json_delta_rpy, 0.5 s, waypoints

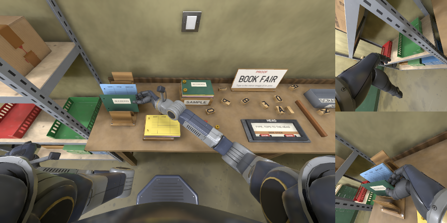R 511 166 131, -3 97 -26, 98 -2 -19, 16, tips 15 31 124, 20 62 125, 4 62 125, -13 63 121, -28 65 109. L 227 544 85, -7 34 -94, -85 -51 -13, 96, tips 15 12 123, 21 -106 124, 4 -106 125, -13 -107 122, -28 -104 102. Base. Head 0 56. Camera 104 1 627, 56 0 -83, 0 -100 0

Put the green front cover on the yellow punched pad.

{"right": {"position": {"x": -0.1, "y": 2.9, "z": -0.7}, "rotation": {"roll": 0.0, "pitch": 0.0, "yaw": -0.1}, "grip": 0.09, "thumb": {"thumb_x": 0.0, "thumb_y": 4.0, "thumb_z": 0.0}, "index": {"index_x": 1.0, "index_y": -3.0, "index_z": 0.0}, "middle": {"middle_x": 0.0, "middle_y": -4.7, "middle_z": -0.1}, "ring": {"ring_x": 0.0, "ring_y": -4.5, "ring_z": 0.0}, "little": {"little_x": 0.0, "little_y": -5.0, "little_z": 0.0}}, "left": {"position": {"x": 0.1, "y": -0.2, "z": 0.1}}}
